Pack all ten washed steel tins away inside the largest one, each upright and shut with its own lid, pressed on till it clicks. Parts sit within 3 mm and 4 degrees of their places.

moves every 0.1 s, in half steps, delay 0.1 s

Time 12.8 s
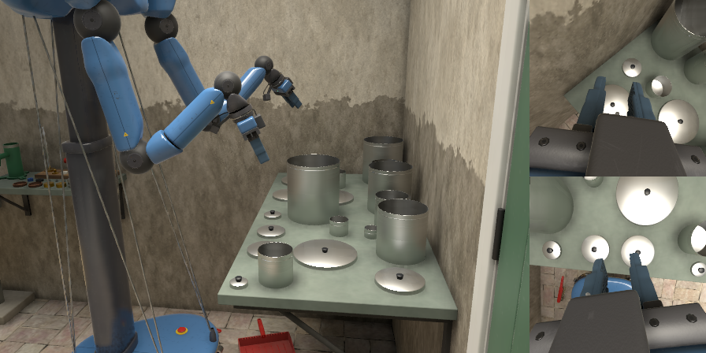C515 R495577567540592504510500400030e408570560 L530561735558574534551500414030e442563683

L500500502 B476457500
B477458500
B478461500
B481465500
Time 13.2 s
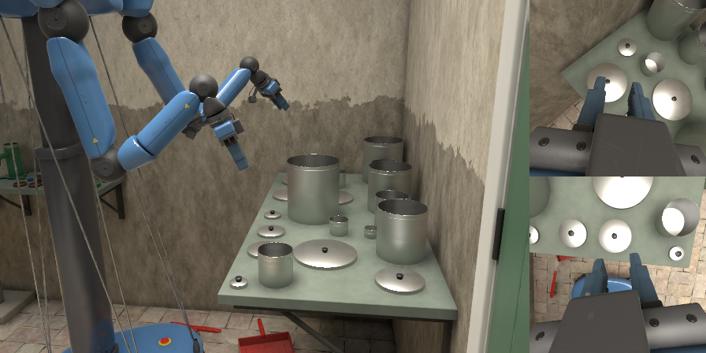C515 R483577552540591504510500400030e395570543 L518560720558574534551500414030e429563667

B484471500
B488479500
B493488500
hold
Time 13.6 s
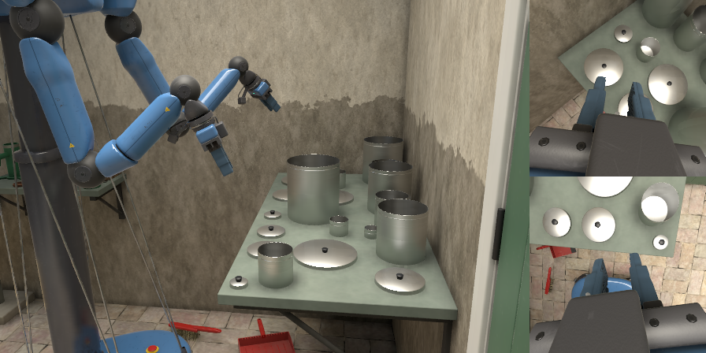C515 R472577539540591504510501400030e385570532 L508560707558574534551500414030e419563655

B502500500
B506500500
B510500500
B514500500
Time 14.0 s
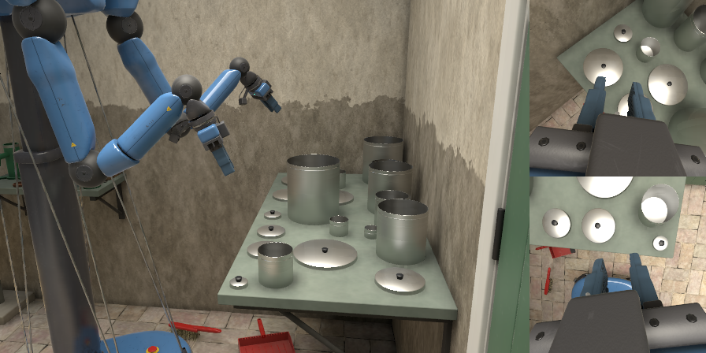C515 R474577540540591504510500400030e386570530 L510561708558574534551500414030e420563654

B518500500
L502500498 B521499500
B524500500
B527500500
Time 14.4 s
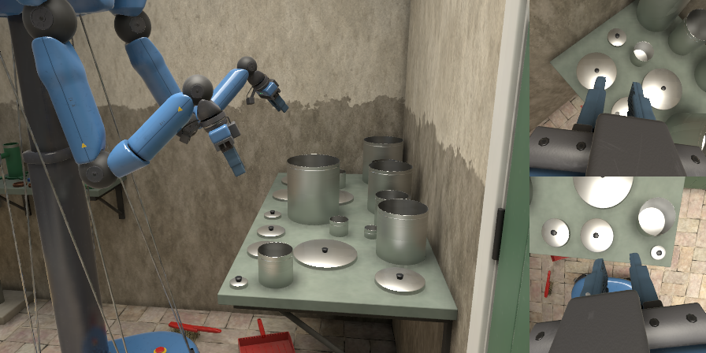C515 R482577537540591504510500400030e393570529 L518560705558574534551500414030e427563653

B530500500
B532500501
B534500501
B535500500
